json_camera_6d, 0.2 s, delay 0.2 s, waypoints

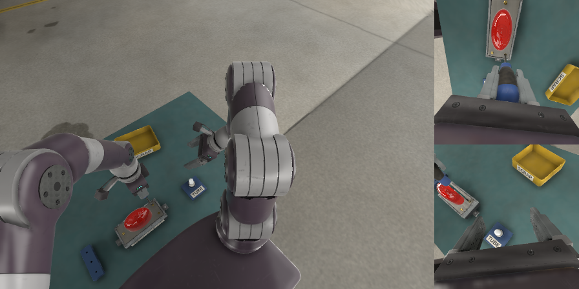R -101 40 801, -73 36 58, 5 -82 57, 85. L -253 151 704, -4 57 82, -65 -64 41, 30. Base. Camera 857, 0 -58 -82
{"right": {"position": [-0.101, 0.040, 0.801], "rotation": [-0.682, -0.441, -0.584, 0.045, -0.822, 0.568], "gripper": 0.085}, "left": {"position": [-0.253, 0.151, 0.704], "rotation": [-0.758, 0.520, -0.395, -0.652, -0.636, 0.413], "gripper": 0.030}, "base": [0.000, 0.000, 0.000]}

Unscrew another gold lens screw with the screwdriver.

{"right": {"position": [-0.101, 0.040, 0.801], "rotation": [-0.681, -0.439, -0.586, 0.044, -0.824, 0.566], "gripper": 0.085}, "left": {"position": [-0.253, 0.149, 0.705], "rotation": [-0.975, -0.197, 0.105, 0.222, -0.813, 0.538], "gripper": 0.021}, "base": [0.000, 0.000, 0.000]}
